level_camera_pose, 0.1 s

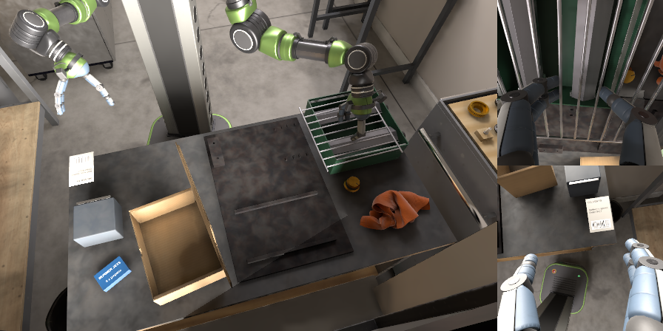R -495 763 661, 10 87 -49, -98 0 -21, 126, tips 0 -75 146, 12 74 147, -12 74 147. L 322 833 627, 0 100 1, 26 1 -97, 55, tips 0 36 145, 12 -36 146, -12 -36 147. Base. Camera 982, 0 86 51, 100 0 0
R376691415510587451402500479126t500500500i500500500m500500500 L581708407500600501526501403055t500500500i500500500m500500500 B500500500

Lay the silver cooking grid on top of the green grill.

L590708419500600501526501403040t500489498i500509499m500509499
